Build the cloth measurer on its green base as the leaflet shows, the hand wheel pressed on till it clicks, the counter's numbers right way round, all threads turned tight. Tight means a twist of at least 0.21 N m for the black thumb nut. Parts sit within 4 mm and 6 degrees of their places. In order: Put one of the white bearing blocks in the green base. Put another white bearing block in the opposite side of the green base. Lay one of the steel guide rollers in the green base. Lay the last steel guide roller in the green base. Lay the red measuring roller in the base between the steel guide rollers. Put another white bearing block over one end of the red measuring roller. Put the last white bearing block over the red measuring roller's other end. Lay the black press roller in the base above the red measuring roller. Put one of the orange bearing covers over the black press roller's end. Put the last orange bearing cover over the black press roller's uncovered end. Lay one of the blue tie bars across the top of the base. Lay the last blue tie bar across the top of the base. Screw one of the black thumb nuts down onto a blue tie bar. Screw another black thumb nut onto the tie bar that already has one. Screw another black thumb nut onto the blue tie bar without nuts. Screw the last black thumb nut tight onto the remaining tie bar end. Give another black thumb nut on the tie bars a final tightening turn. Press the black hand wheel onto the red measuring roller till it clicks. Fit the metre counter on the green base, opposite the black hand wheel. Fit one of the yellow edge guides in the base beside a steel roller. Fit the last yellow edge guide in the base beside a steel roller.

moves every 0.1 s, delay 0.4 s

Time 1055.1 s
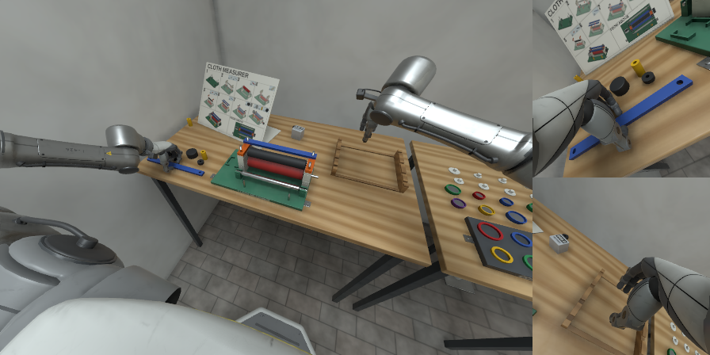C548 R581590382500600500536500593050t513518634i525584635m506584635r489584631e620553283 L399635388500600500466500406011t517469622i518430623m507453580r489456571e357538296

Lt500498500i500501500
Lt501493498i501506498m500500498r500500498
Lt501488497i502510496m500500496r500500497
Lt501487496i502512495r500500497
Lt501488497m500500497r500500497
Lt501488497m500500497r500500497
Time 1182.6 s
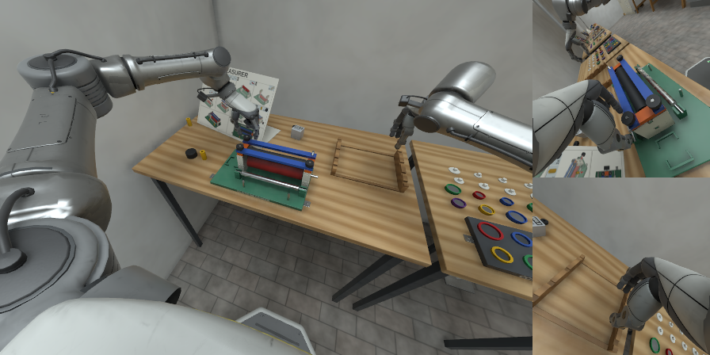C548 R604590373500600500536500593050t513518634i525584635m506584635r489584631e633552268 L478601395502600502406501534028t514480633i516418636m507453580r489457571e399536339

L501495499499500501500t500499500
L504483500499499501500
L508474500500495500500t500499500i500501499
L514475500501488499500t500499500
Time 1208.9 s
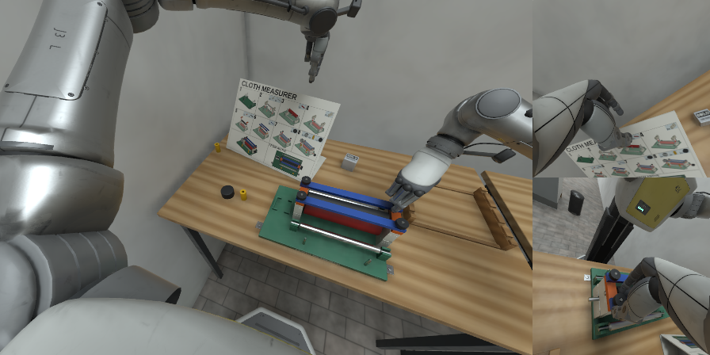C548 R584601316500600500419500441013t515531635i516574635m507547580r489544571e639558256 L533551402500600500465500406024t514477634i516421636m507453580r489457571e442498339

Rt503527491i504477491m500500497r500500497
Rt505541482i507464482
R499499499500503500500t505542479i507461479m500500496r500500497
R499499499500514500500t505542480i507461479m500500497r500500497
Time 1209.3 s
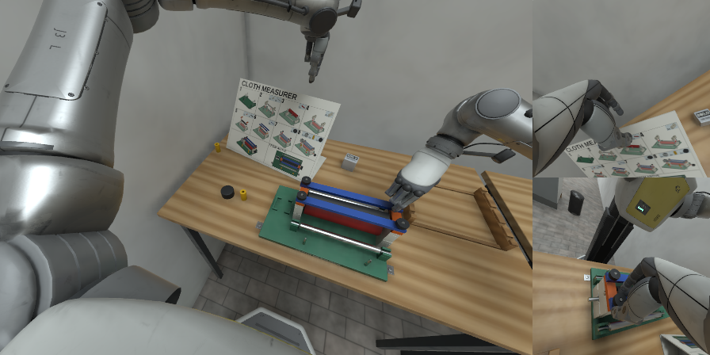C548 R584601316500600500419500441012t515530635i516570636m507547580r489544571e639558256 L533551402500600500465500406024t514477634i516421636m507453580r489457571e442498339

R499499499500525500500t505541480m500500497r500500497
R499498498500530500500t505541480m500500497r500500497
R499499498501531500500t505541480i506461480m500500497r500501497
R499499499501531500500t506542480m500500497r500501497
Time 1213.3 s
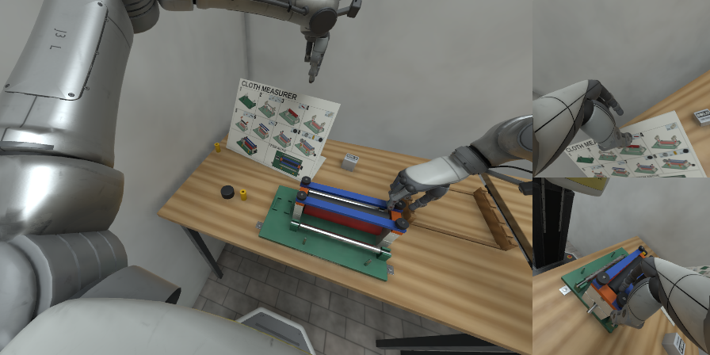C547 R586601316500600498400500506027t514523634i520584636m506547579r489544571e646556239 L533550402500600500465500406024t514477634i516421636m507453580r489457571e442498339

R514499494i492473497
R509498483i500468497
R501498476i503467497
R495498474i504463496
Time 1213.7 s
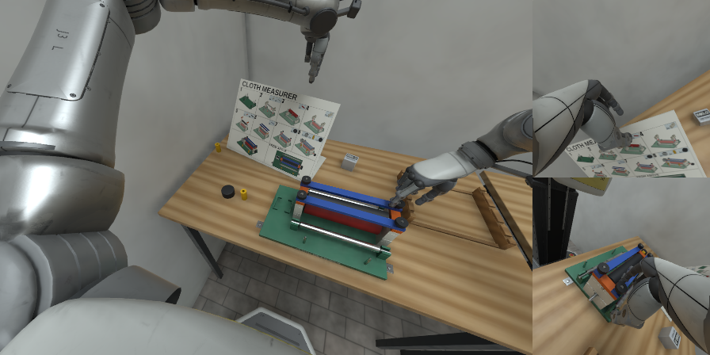C548 R593601318500600499400500505034t514523634i515598635m507547580r489543571e646556239 L533551402500600500465500406024t514477634i516421636m507453580r489457571e443499339

R492498479i506458495
R492499493i506457493
R491501508i504475492
R489502516i499511503
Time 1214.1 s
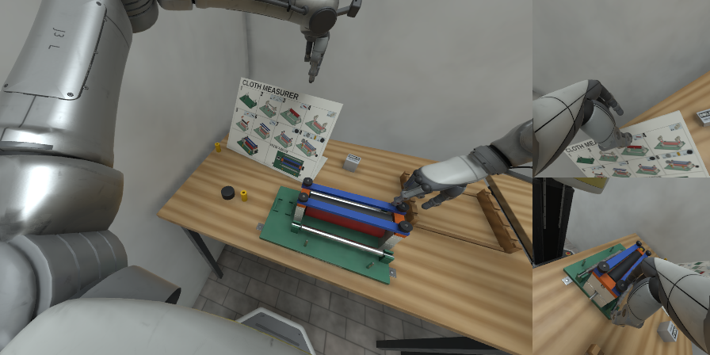C548 R592601312500600500400500508033t514523634i513596635m507547580r489543571e648554231 L533551401500600500465500406024t514477634i516421636m507453580r489457571e442498337

R491499514500500500500i497522506
R494498506i496531509
R494500502i495537510
Ri494543509
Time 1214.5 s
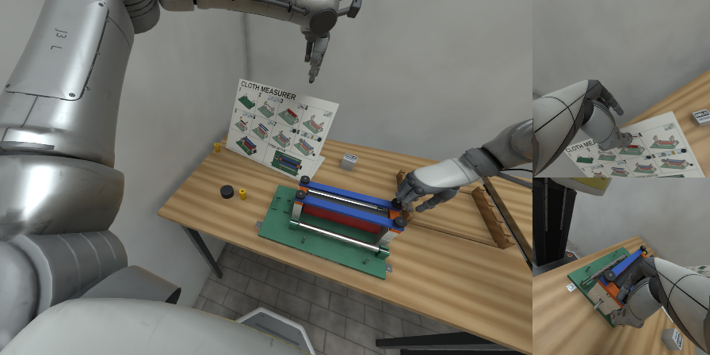C548 R587601314500600499400500507010t514523634i520550626m507547580r489543571e646556236 L533551402499600500465500406024t514477634i516421636m507453580r489457571e441498339

Ri494549508
R494496501i494554507e500497501
R497487499i493559505
R496483499500498500500
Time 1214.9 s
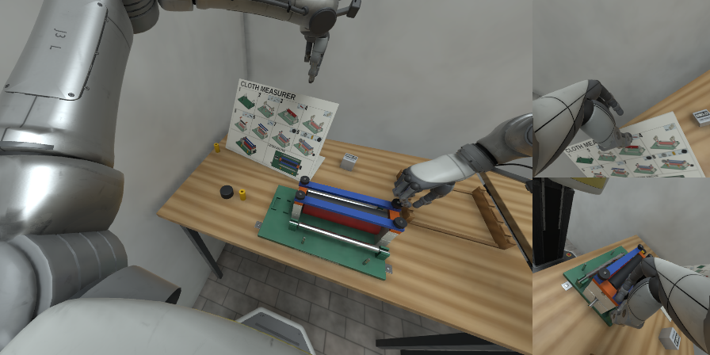C547 R587600316500600500400500507010t514523634i520551627m507547580r489543571e645556238 L532551402500600500465500406024t514477634i516421636m507453580r489457571e441498340

R491485499500493500500i494553501
R494496499500490500500i499509499
R499498499500489500500i502477502
R501500499500489500500i503473502
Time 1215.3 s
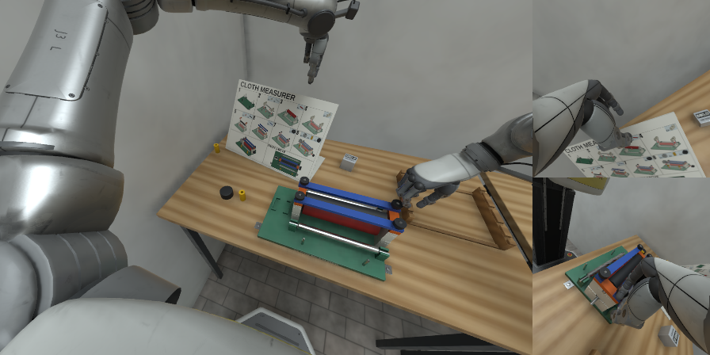C548 R588597315500600500400500506029t514523634i515589636m507547580r489543571e645553237 L532552402500600500465500406024t514477634i516421636m507453580r489457571e440499339

R499500499500489500500i502482500
R497499500500489500500
R496498500500489500500
R496498500500489500500
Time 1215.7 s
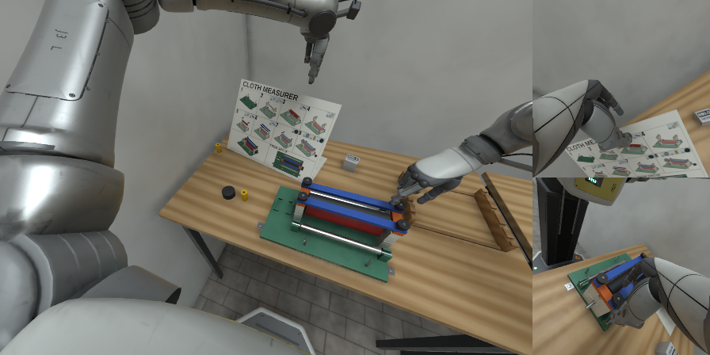C548 R588596315500600500400500490028t514523634i515586636m507547580r489543571e645554241 L533551402500600500465500406024t514477634i516421636m507453580r489457571e442498339

R497499499500489499500
R498499499500489499500
R497499500500489500500
R497499500500489500500
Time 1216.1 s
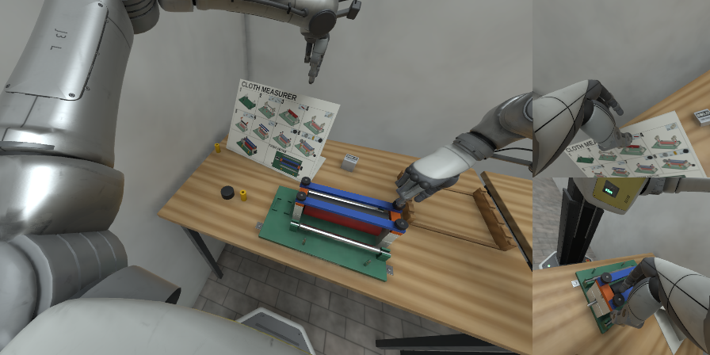C548 R587596315500600500404500473024t514523634i516579635m507547580r489543571e644556246 L533551402500600500465500406024t514477634i516421636m507453580r489457571e442498339

R497499500500489500500
R497499500500489500500
R497499499500489499500
R497499499500488499500e494500513
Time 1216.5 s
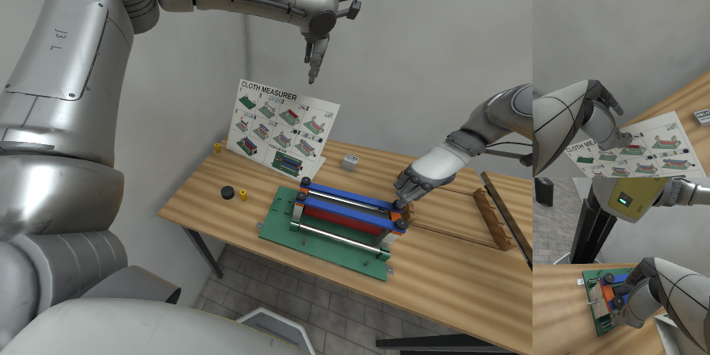C548 R586596315500600500409500457024t514523634i516579635m507547580r489543571e641557251 L533551402500600500465500406024t514477634i516421636m507453580r489457571e442498339

R498499500500488500500
R497499500500489500500e495497511
R497499500500489500500e495491511
R497499499500489500500e494486512
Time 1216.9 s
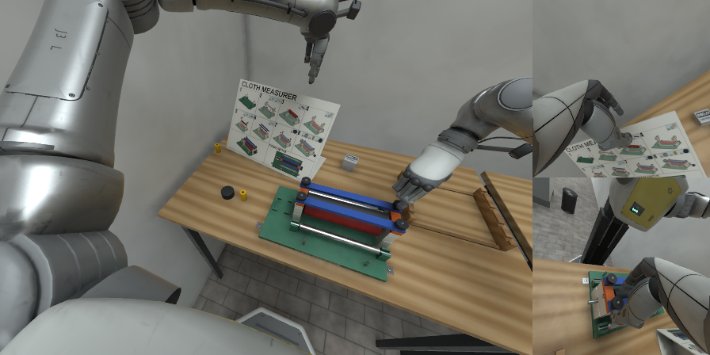C548 R586596315500600500418501442024t514523634i516579635m507547580r489543571e639557255 L533551402500600500465500406024t514477634i516421636m507453580r489457571e442498339

R497499499500489500500e495484511 Le503501501
R498499499500489499500
R498499500500489499500e493492512
R498500500500490500500e494492510
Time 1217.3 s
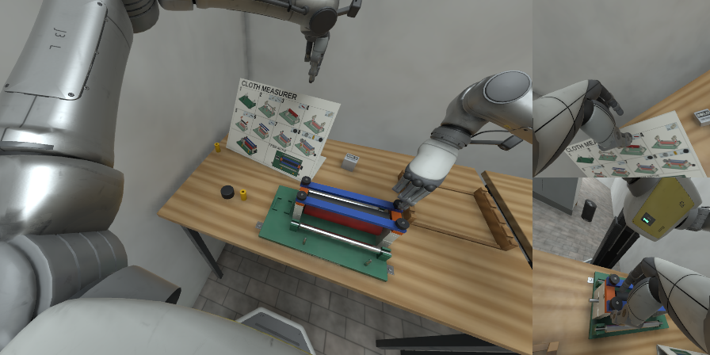C548 R585596315500600500430500429024t514523634i516579635m507547580r489543571e638553259 L533551402500600500465500406024t514477634i516421636m507453580r489457571e442498339

R498502500500491500500e495495510
R498507499500493500500e495495508 Le503501501
R498513499e497493504
R499512499e498495503
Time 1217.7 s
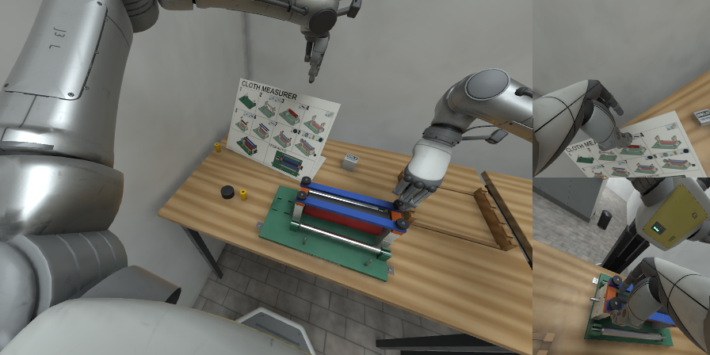C548 R585596316500600500442500418024t514523634i516579635m507547580r489543571e636548263 L533551402500600500465500406024t514477634i516421636m507453580r489457571e442498338

R500505499
R499501499
hold
Rt500502500i500496500
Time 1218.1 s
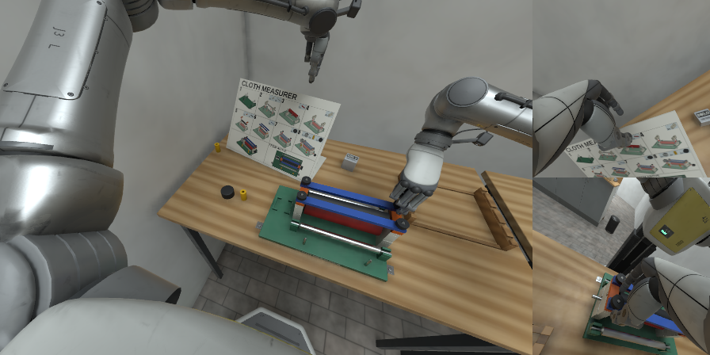C548 R584600316500600500447500415024t514523634i516579635m507547580r489543571e635545264 L533551402500600500465500406024t514477634i516421636m507453580r489457571e442498338

Rt500503500i500495500
Rt501503500i500495500
Rt501504500i500495500
Rt501504500i500495500
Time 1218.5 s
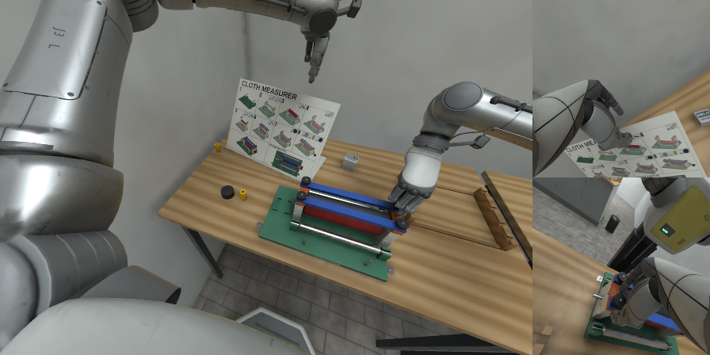C548 R584601316500600500447500415024t514523634i516578635m507547580r489543571e635545264 L533551402500600500465500406024t514477634i516421636m507453580r489457571e442498338

Ri500495500
Rt500504500i500495500
Ri500495500
Rt500501500i500499500
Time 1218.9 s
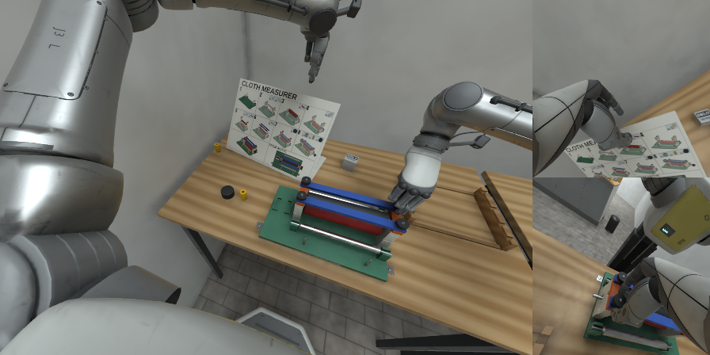C548 R584601316500600500447500415016t515528634i516572636m507547580r489543571e635545264 L533551402500600500465500406024t514477634i516421636m507453580r489457571e442498338

Rt501514496i502484495m500500499r500500499
Rt503530489i506469487m500500496r500500497
Rt505541481i509459478
Rt505540481m500500497r500500497
Rt505541481i509459478m500500497r500500497
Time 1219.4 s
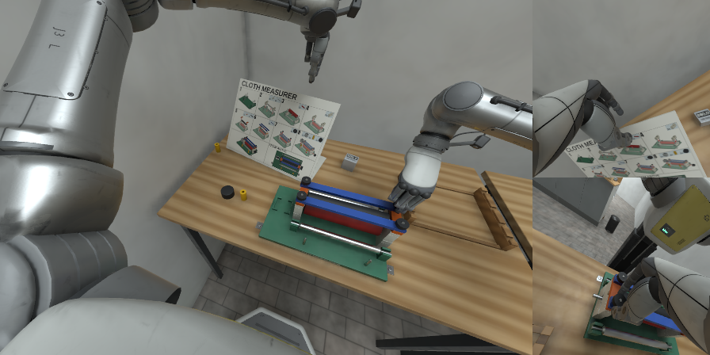C548 R584601316500600500447500415010t515531634i516568636m507547579r489543571e635545264 L533551402500600500465500406024t514477634i516421636m507453580r489457571e442498338

Rt505540481m500500497r500500497
Rt505540481m500500497r500500497
Rt505540481m500500497r500501497
R499498499500505500500t505540481m500500497r500501497
R500498499500514500500t505540481m500500497r500501497
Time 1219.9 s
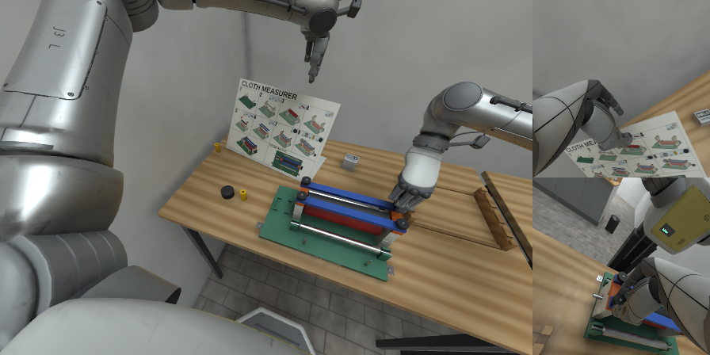C548 R584601316500600500447500415009t516532634i516567635m507548575r489543566e635545264 L533551402500600500465500406024t514477634i516421636m507453580r489457571e442498338

R500497499500520500500t505540481m500500497r500501498
R500497499500522500500t505540481i509458477m500501497
R500498499501518500500t505540481r500502499
R500498499501509500500t505539481
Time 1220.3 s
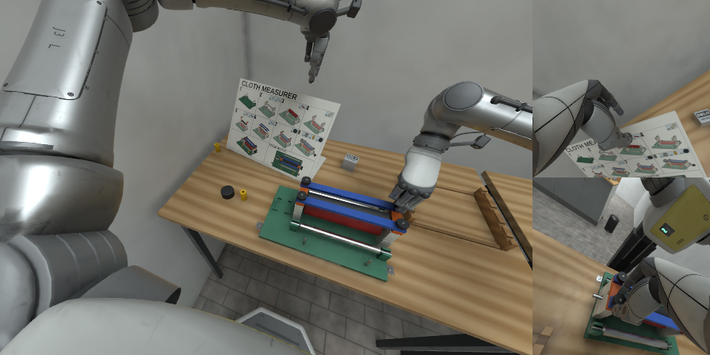C548 R584601316500600500442500418009t516532634i516567635m507548571r489544563e636545262 L533551402500600500465500406024t514477634i516421636m507453580r489457571e442498338

Rt505539481
Rt505540481
Rt504539481
R499497499500506499500t504539482
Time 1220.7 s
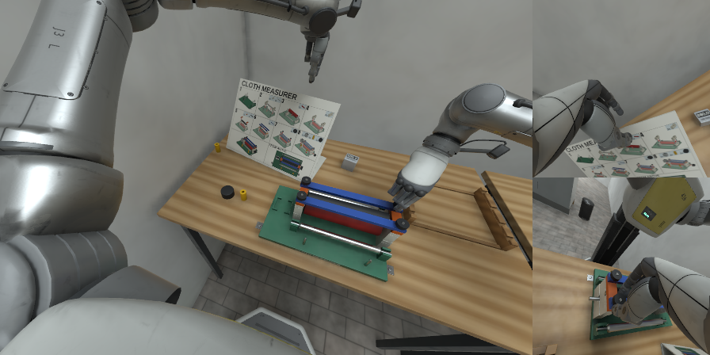C548 R584601316500600500423500437009t516533634i516568635m507549568r489546561e639545257 L533551402500600500465500406024t514477634i516421636m507453580r489457571e442498338

R500497499500515499500t504539482
R500497499500521500500t504539482e507495484
R500496499501523500500t504539482
R500497499501518500500t504539482
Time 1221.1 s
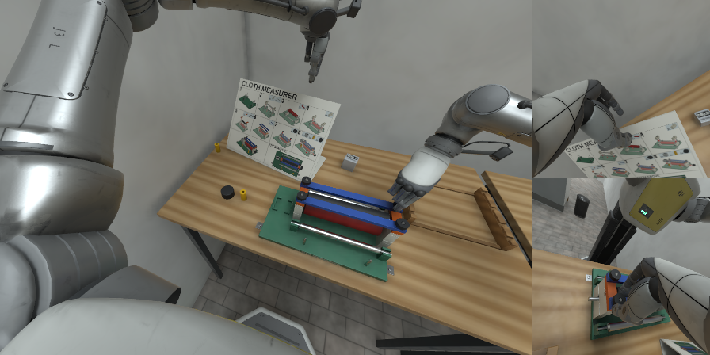C548 R584601316500600500420500440009t516533634i516568636m507549568r489547560e639545257 L533551402500600500465500406024t514477634i516421636m507453580r489457571e442498338

R500497499500509500500t504539482
Rt504539482
Rt504539482
Rt504539482
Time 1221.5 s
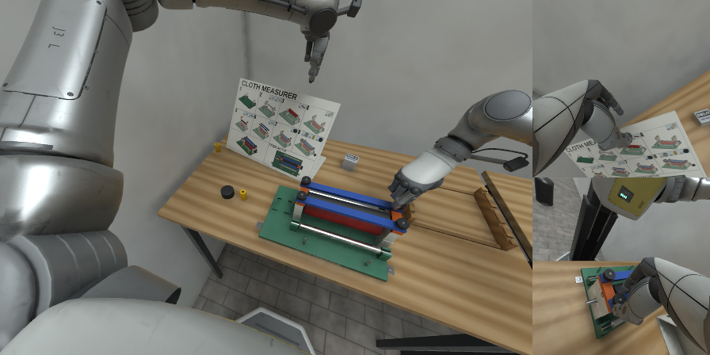C548 R584601316500600500406500466009t516533634i516568636m507549568r489547560e642543250 L533551402500600500465500406024t514477634i516421636m507453580r489457571e442498338

R500496499501509500500t504539482
R500496499501524499500t504539482
R500496498501535499500t504538482e509488470
R500496498501538500500t504538482
R500496499501539500500t504538482
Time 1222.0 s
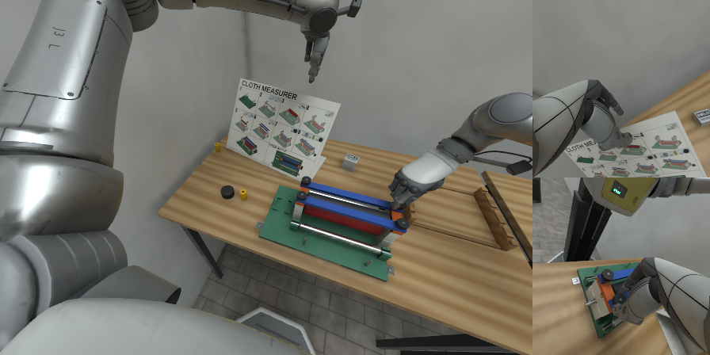C548 R584601316500600499405500470009t516533634i516568636m507549568r489547560e643542247 L533551402500600500465500406024t514477634i516421636m507453580r489457571e442498338

R500496499501539500500t504538482
R501497499501539499500t504538482
R501497499501539499500t503538482
R500497499501538499500t503538482
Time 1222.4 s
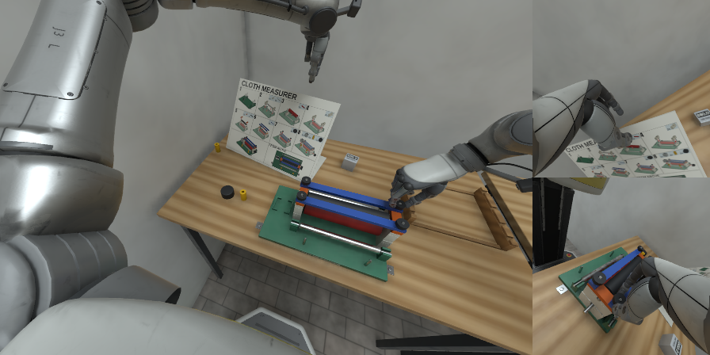C548 R584601316501600499402501520009t516533633i516569636m507549568r489547560e646538234 L533551402500600500465500406024t514477634i516421636m507453580r489457571e442498338

R500497499501538500500t503538482
R500496499501530500500t503538482
R500496499501515499500t503538482
Rt501520493i504476491
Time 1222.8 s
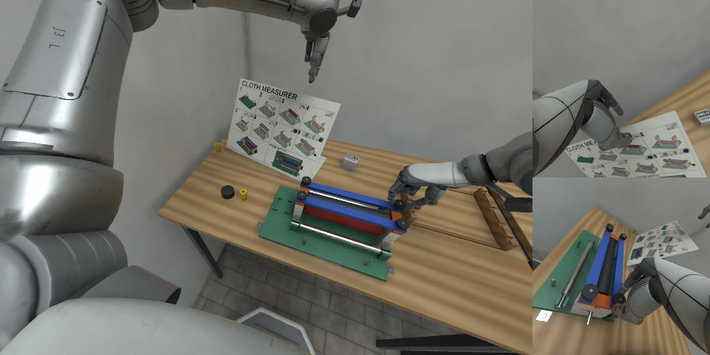C548 R584601316501600499429501571009t516534633i517569636m507549568r489547560e648535225 L533551402500600500465500406024t514477634i516421636m507453580r489457571e442498338

Rt500501500i500500501
Rt500499500i500501500
hold
R500498499500500500500i500499499
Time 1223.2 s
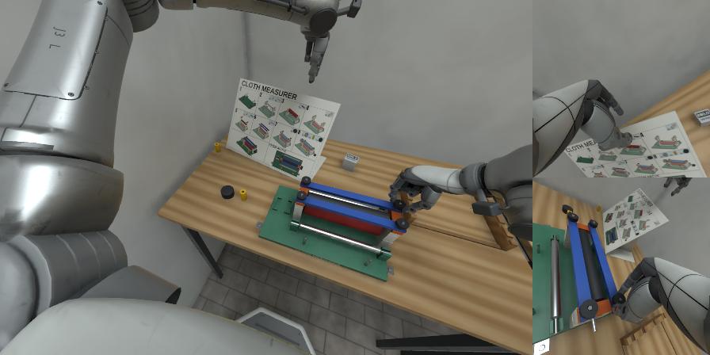C548 R584601316500600499457501590009t516533634i517569636m507549568r489547560e648537223 L533551402500600500465500406024t514477634i516421636m507453580r489457571e442498338

Rt500499500i500499499
Rt499495500i500503499m500500501
Rt499492500i500507499m500499506r500498505
Ri500507499r500497507
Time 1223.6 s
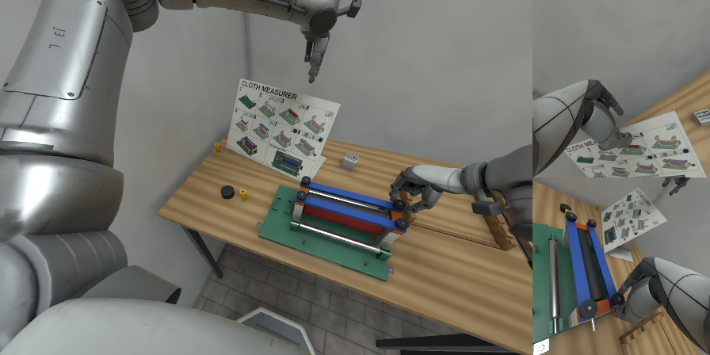C548 R584600316501600500457501590012t516532634i517572636m507549568r489547560e648537223 L533551402500600500465500406024t514477634i516421636m507453580r489457571e442498339

R498499499i499503500m499500506r500497507
Rm499500506r500499506
Ri500499500m500499506
R499499499500490500500m500499504
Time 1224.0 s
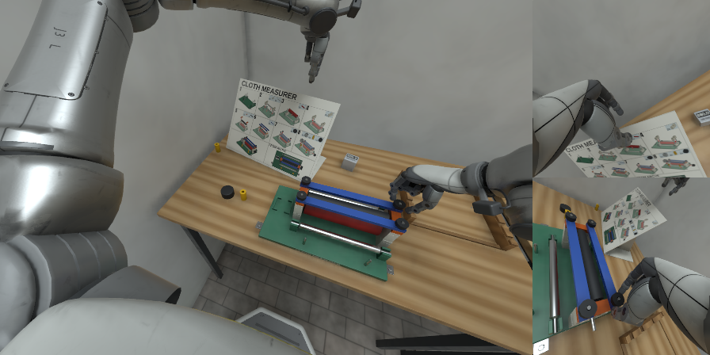C548 R585600316500600500457500590020t515526634i517577635m507548571r489545563e648537223 L533551402500600500465500406024t514477634i516421636m507453580r489457571e442498339

R499500499500473500500i500499500m500500502r500500501
R499499500500461499500
R499499500500457500500
R498498500500455500500
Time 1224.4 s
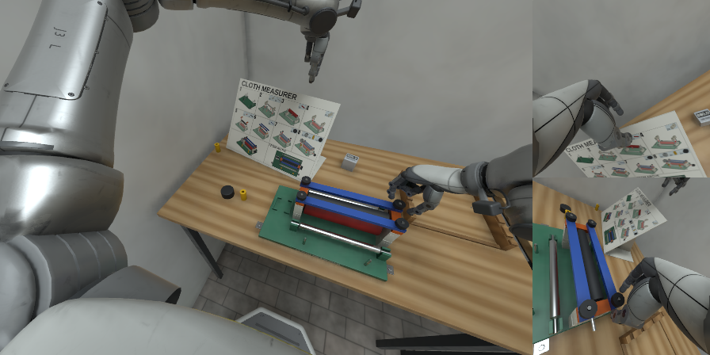C548 R584600316500600500455501589023t514524634i516579635m507547579r489544571e648536223 L533551402500600500465500406024t514477634i516421636m507453580r489457571e442498339

R498498500499453500500
R498498499499452500500e492514542
R498498499499452500500
R498499499499453500500
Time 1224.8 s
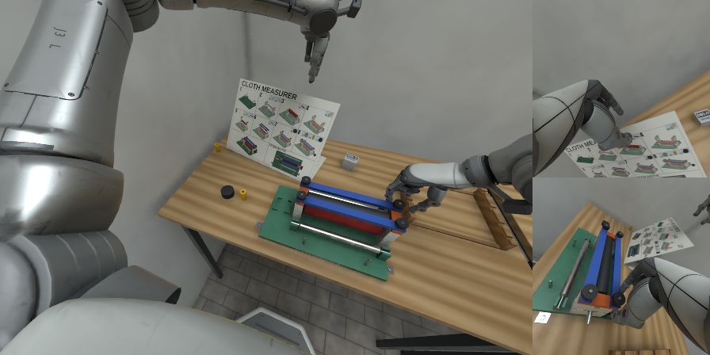C548 R585600316501600501414501551023t514524634i516578635m507547580r489543571e647535230 L533551402500600500465500406024t514477634i516421636m507453580r489457571e442498339

R498499499499453500500e483511547
R499499499499452499500
R499499500499452498500
R499500500499452498500e478506540
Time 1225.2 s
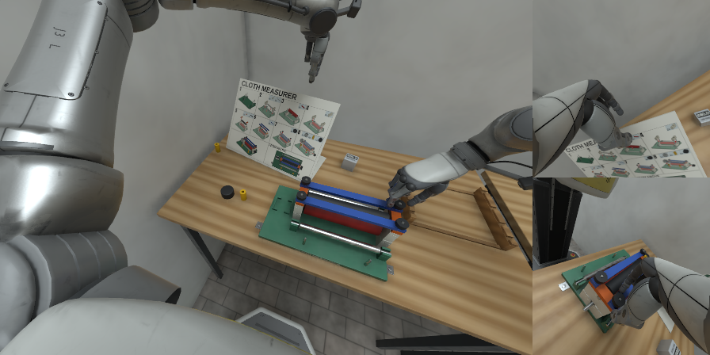C548 R584600316500600502402500481023t514524634i516578635m507547580r489543571e643541247 L533551402500600500465500406024t514477634i516421636m507453580r489457571e442498338

R499499500500452498500e478492535
R499499499500459498500e480477527
R500498499499477498500
hold
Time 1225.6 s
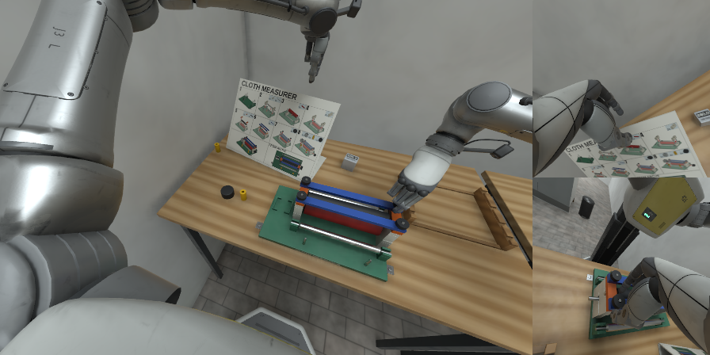C548 R584600316499600501438500421023t514524634i516578635m507547580r489543571e635544263 L533551402500600500465500406024t514477634i516421636m507453580r489457571e442498338

R500500499500499500500
R500500499
hold
Rt500501500i500498500
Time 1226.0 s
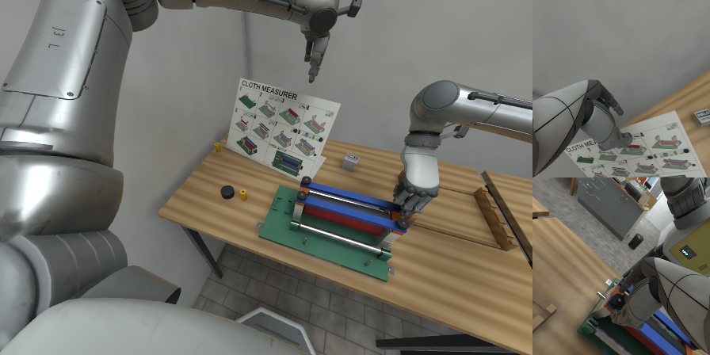C548 R585600316499600500481500402023t514524634i516578635m507547580r489543571e631537270 L533550402500600500465500406024t514477634i516421636m507453580r489457571e442498338

Rt500504500i500495500
hold
Ri500495500
Rt500503501i500495500
